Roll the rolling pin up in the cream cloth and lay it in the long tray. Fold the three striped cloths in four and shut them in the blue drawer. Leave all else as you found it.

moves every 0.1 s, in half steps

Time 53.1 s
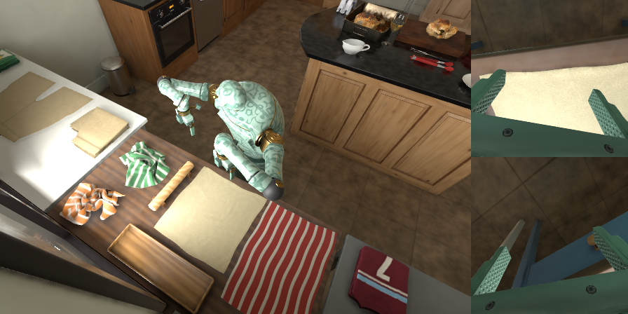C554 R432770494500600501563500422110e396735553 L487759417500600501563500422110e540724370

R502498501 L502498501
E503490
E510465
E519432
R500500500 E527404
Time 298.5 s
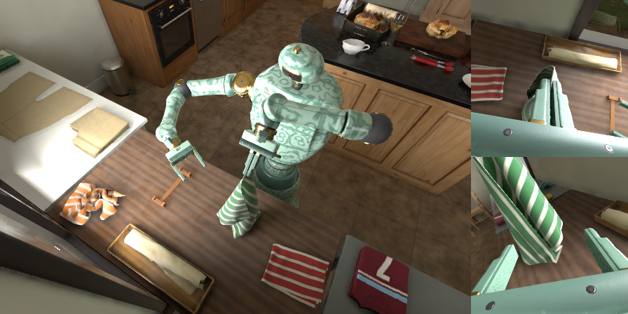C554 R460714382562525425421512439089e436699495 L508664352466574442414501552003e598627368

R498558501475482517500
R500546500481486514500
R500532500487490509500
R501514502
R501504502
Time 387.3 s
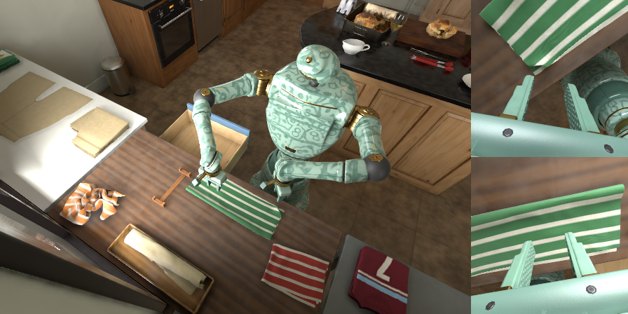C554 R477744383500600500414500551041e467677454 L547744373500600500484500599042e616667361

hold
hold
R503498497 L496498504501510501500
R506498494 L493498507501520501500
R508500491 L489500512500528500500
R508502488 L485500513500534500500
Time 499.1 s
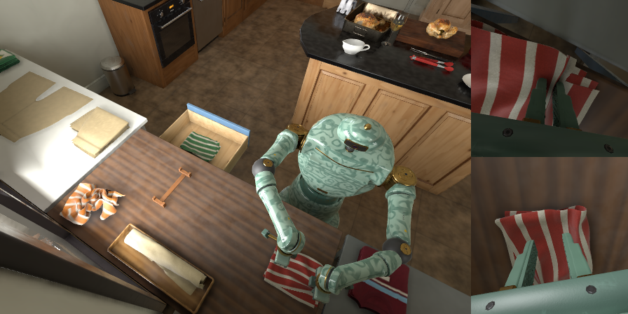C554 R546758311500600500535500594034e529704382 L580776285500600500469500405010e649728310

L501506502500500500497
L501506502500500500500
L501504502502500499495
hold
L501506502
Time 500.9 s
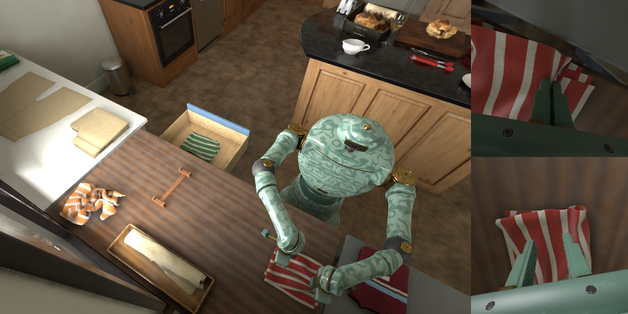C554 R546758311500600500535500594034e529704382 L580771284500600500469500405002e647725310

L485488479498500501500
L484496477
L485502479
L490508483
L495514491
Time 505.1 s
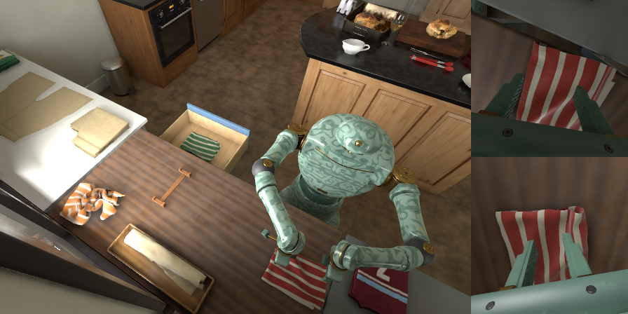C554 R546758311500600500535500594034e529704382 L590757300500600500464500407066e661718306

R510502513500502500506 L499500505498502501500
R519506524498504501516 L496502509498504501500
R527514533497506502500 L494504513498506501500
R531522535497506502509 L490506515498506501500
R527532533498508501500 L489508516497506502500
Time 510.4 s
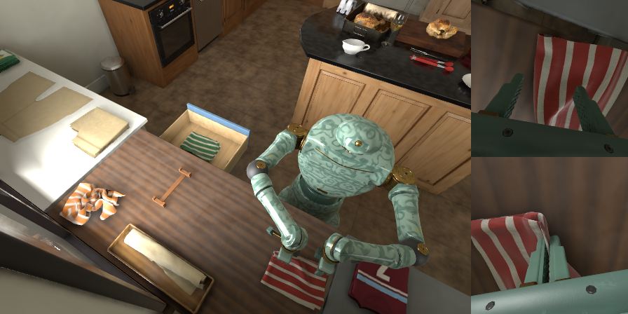C554 R551768316499600496542504591004e524710384 L585760305498600497458497409066e658721307

R498476504
R499482503
hold
R500496500
hold
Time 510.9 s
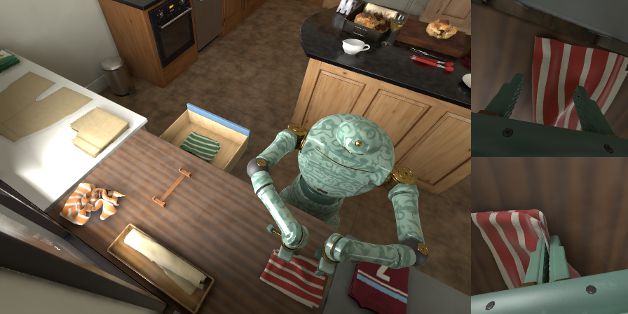C554 R551764316499600496542504591004e524708385 L585760305498600497458497409066e658721307

hold
R500494500 L500500504492500502497
R498490497 L502500508484498505495
R497486495 L503498512477498509500
R496484493 L502498515475498513496
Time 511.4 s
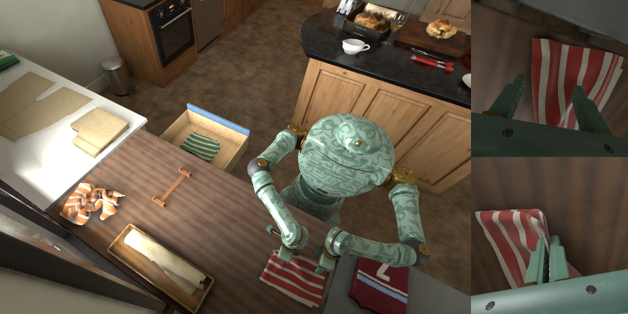C554 R550762315498600496542504591004e525707384 L585760307495599487459486410061e659721307

R496484493 L500500516473498514500
R496484493 L502500515471498513497e512492497
R494482494 L500498516471498513500e509480499
R494482494 L500498516472496512497e505474501
R496482493500500500500 L503498517472496512500
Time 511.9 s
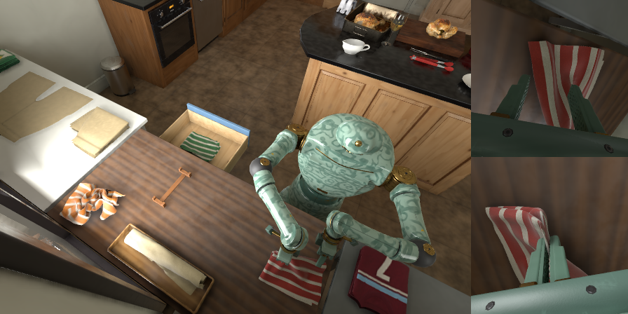C554 R549758313499600496542504591004e526705383 L585761310484591461465458416051e662719306

R498484492 L502498515474498511500
R497486495 L503498512479498508500
R496490498 L501498509485500507500
L501498506492500502500
R502498499 L501498502
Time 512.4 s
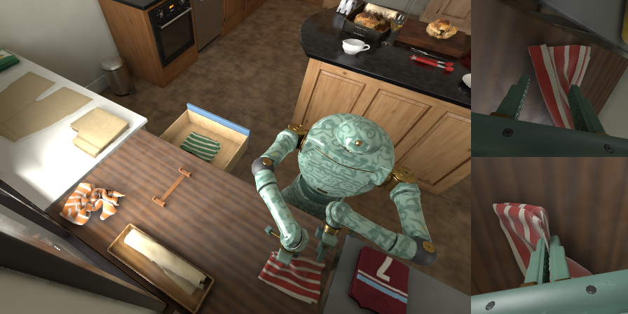C554 R548756311499600497542504591004e528703383 L586761313478581446469442425051e662716306

hold
hold
hold
hold
L503500501506498506500
L503500501514494512500
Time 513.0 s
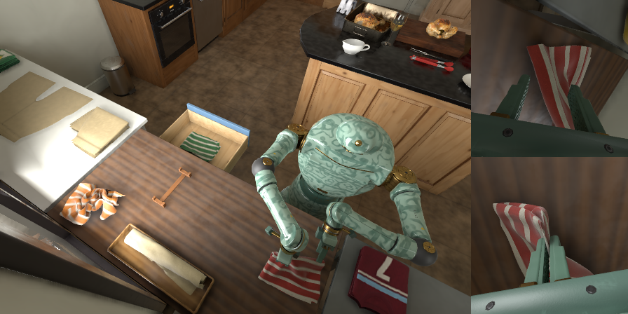C554 R548756311499600497542504591004e528703383 L586761313477583449472444422051e662717306

L502500499522492517500
L499500498524492520500
L499502498525490522500
L496502498527490521500
L493500497527490521500
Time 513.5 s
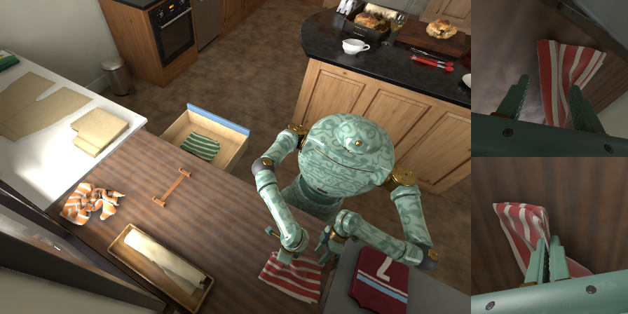C554 R548756311499600497542504591004e528703383 L585761312465587467488460409051e670728305

L493500497524490520497
L490506495519494516500
L488516491512496512500
L484526493506498506500
L484530493
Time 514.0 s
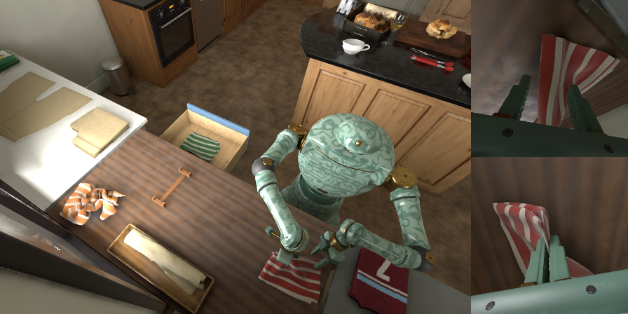C554 R548756311498600497542504591004e528703383 L582765310457587476496472404048e674738306

L484532493
L484532493
L488526496
L493516500500500500488
L496508500
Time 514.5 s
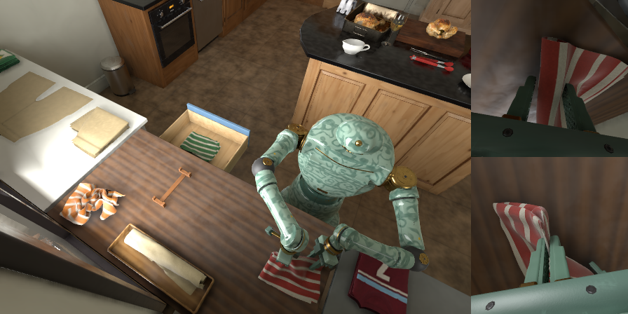C554 R548756311498600497542504591004e528703383 L578772309457587476496472404036e672742307

L498502501500500500488
L500502500
L500502500500500500490
L499502498498500501490
L498502501498500501493
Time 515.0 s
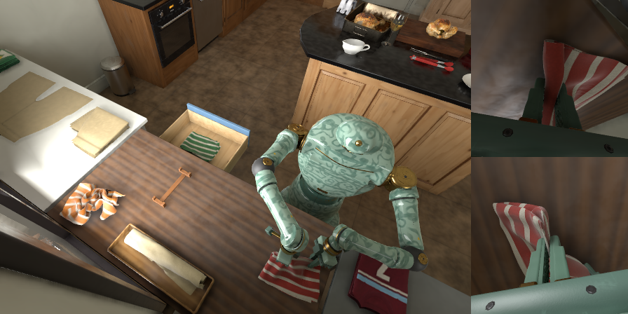C554 R548756311498600497542504591004e528703383 L578773308457587476496472404014e671743307

L500502500500500500493
L500502500500500500495
hold
hold
hold
R498496504502498499500 L503490498503506493500
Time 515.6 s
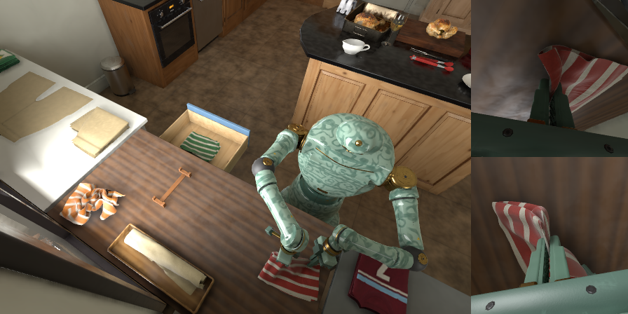C554 R548756311498600497542504591004e528703382 L578773308456587476496471404004e671743307

R496492505 L505480492507512484500
R497490507504496500500 L506468487510516478500
R499486510504494500500 L508460486508518474500
R502484511503496498500 L511454487508520471500
R501482513 L512452488508520471500
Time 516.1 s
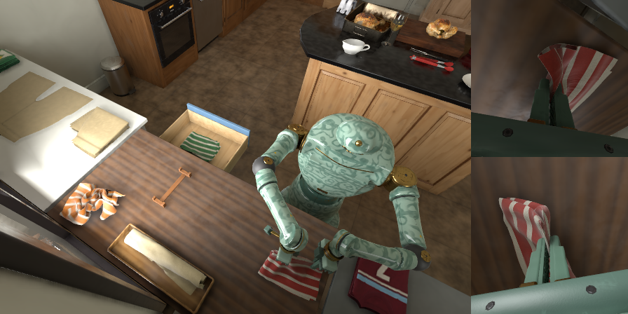C554 R548753313500600500539500592004e529702383 L580765305472595488477481405004e666731306

R504482514502504499500 L510450489509520473500
R508482516501508502500 L510450489508520474500
R509478518500510500500 L510448489508520474500
R510474520500510500500 L510448494508518474500
R511470522500510500500 L508444498506516480500
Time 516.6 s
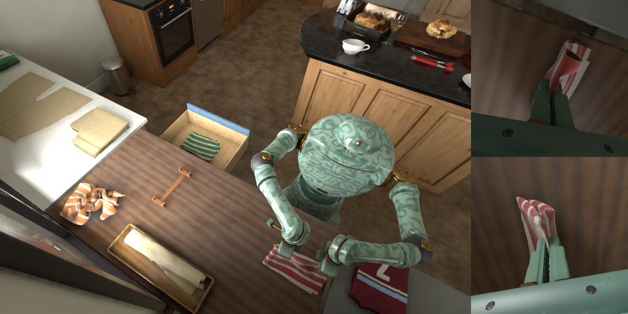C554 R549748317500600500545500589004e527698386 L582751302494600499457496410004e656713308

R513468525500508500500 L507446503503514486500
R512464528500508500500 L508448509501510495500
R512460530500508500500 L508448514499508498500
R513456529500506500500 L510452520500506500500
R512456530503504501500 L509456523500506500500
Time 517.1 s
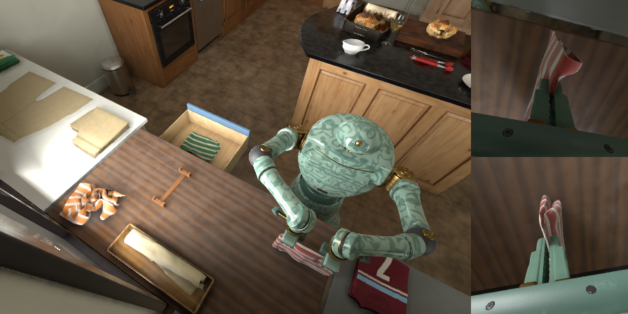C554 R552738324500600500551500586004e525693390 L584738305500600500449500414004e654702312

R509464523503504501500 L507466519
R505476516 L507478515
R502490508 L504490507500502500500
R500496504500500500500
hold
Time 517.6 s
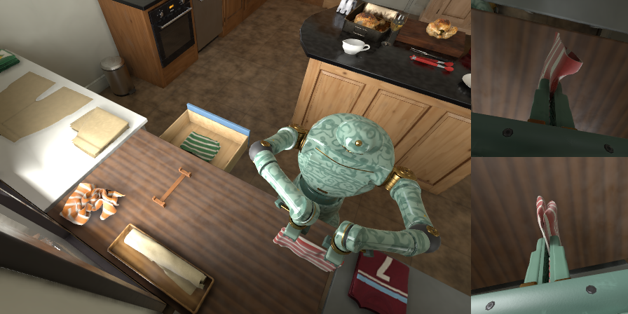C554 R554733327500600500553500585004e525689392 L585733308500600500447500415004e655699312

hold
hold
hold
hold
hold
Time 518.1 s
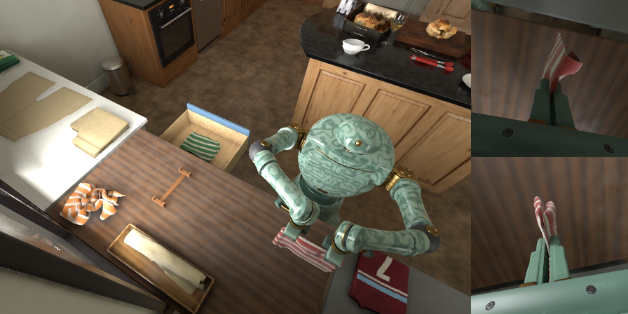C554 R554733327500600500553500585004e525689392 L585733308500600500447500415004e655699312

hold
hold
B498497500
B494492500
B489486499
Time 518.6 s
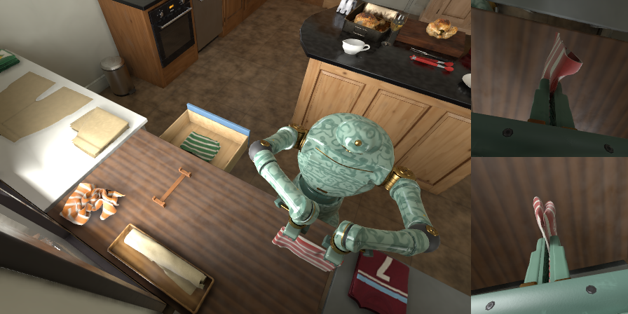C554 R553733328500600501553499585004e524689394 L584733309500600500447500415004e654699314

R499498505 B484480499
B479475499
B476470499
B473466499
B469461499
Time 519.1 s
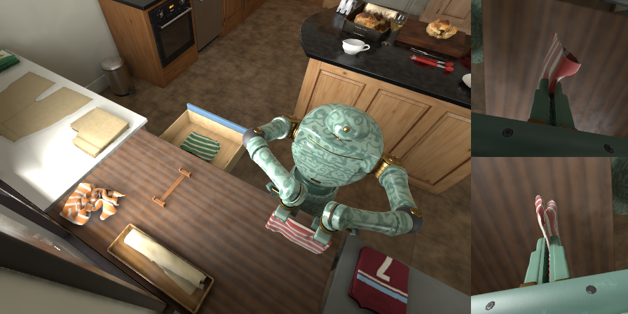C554 R547733344500600500553500585004e518689411 L578733324500600500447500415004e647699331

B466457498
B464455498
B463453498
B461452498
B461452498
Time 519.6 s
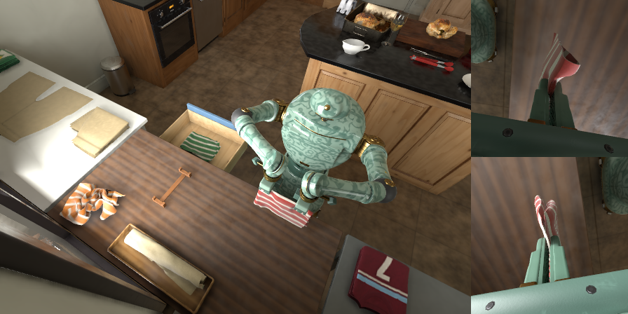C554 R534733375500600500554500584004e506689441 L565733355500600500446500416004e635699359

B461451498
B462452498
B464454498
B465456499
B467459499
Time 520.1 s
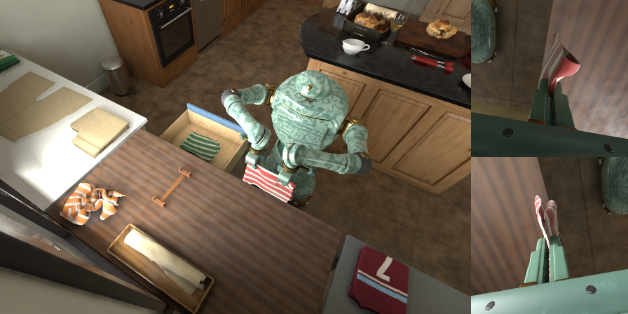C554 R522733406500600500554500584004e494689472 L553733386500600500446500416004e623699390

B470463498
B474466498
B478471499
L502500499 B481476500
B485482499
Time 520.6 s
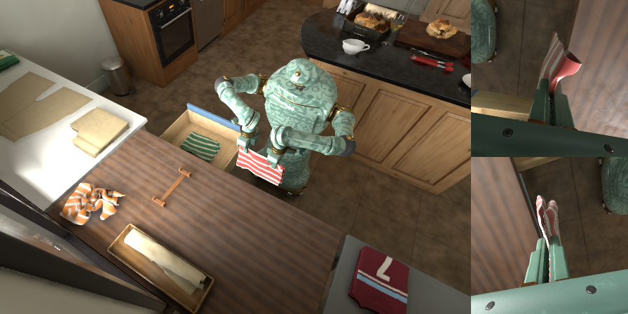C554 R514733427500600500555500584004e487689493 L544733407500600500445500416004e615699410

B490487499
B495493500
B498496500
B499492500
B499482500
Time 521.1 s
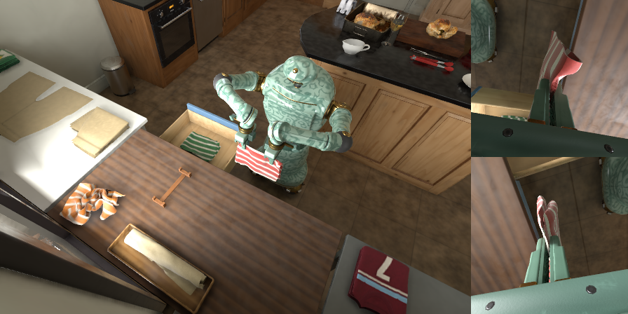C554 R512733432500600501555500584004e484689498 L542733412500600500445500416004e612699415

B498471500
B497462500
B497454500
B497448501
B496443501
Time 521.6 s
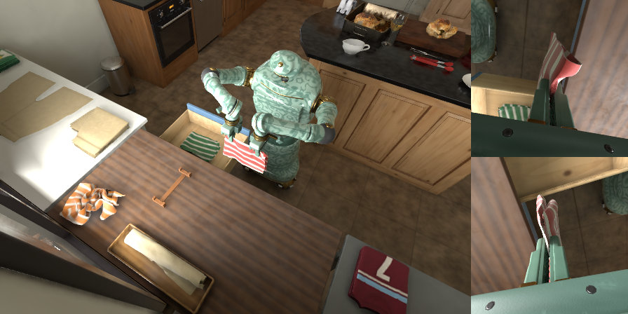C554 R494733444500600500555500584004e467689510 L525733424500600500445500416004e595699427

B496438500
B495435500
B495434500
B495435500
B496437500
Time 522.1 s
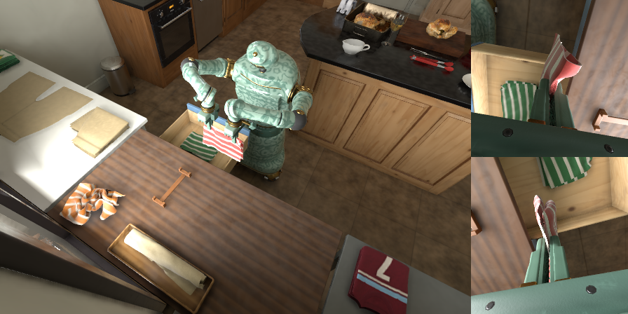C554 R466733464500600500555500584004e439689530 L497733444500600500445500416004e567699447

B496442501
B497447501
B497453500
B497461500
B498470500
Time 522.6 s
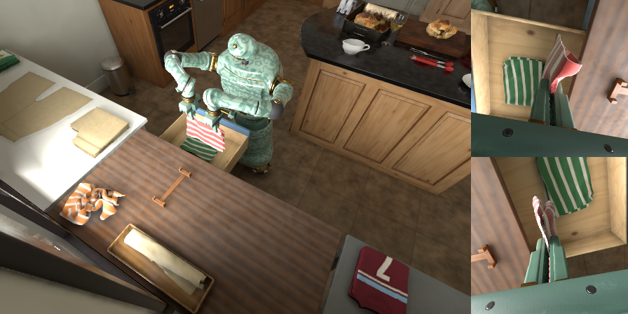C554 R444733480500600500554500584004e417689546 L474733460500600500445500416004e545699463

R504498500 B499479500
B499489500
hold
hold
hold
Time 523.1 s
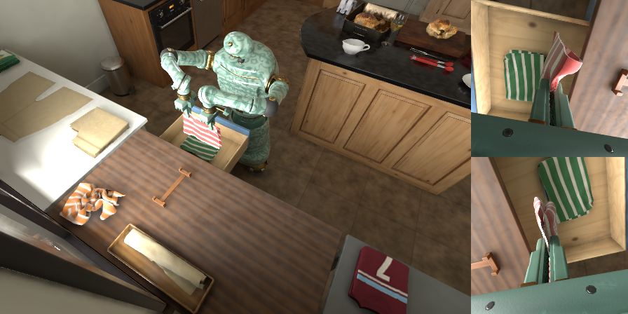C554 R440733483500600500554500584004e412689549 L470733463500600500446500416004e540699466

hold
hold
hold
hold
hold
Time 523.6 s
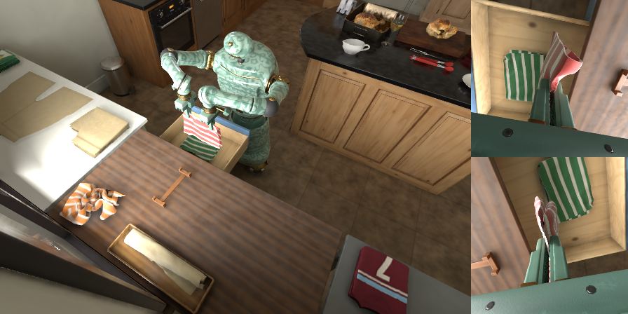C554 R440733483500600500554500584004e412689549 L470733463500600500446500416004e540699466

hold
hold
R491508501 L491508501498500501500
R481518500498500501500 L481518500
R472528497497500502500 L473528498498500501500
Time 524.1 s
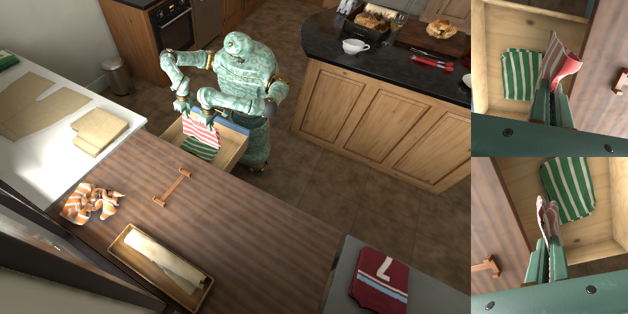C554 R438735483500600500554500584004e411690549 L468735463499600499446499416004e539700466

R467532497497500502500 L468532499497500502500
R467536497497498502500 L468536499495500503500
R470538498497498502500 L470538498495500503500
R472540494495500503500 L473540496
R475544494495500503500 L476544496497500502500
